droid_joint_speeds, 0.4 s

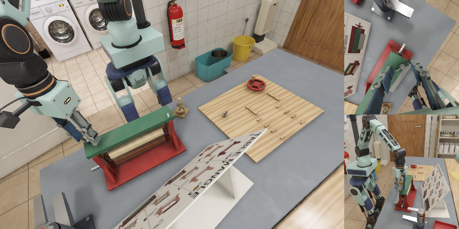R joints 38 33 4 92 -2 55 13, 465 -307 1031, 0 0 -100, -73 -68 0, 50. Torso joints 427. Base. Camera 848 -196 1407, -60 27 -75, 52 85 -11

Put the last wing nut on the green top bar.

[-0.01, -0.05, 0.00, -0.01, 0.00, 0.06, 0.01, 0.64, 0.000, 0.000, 0.000, 0.000]
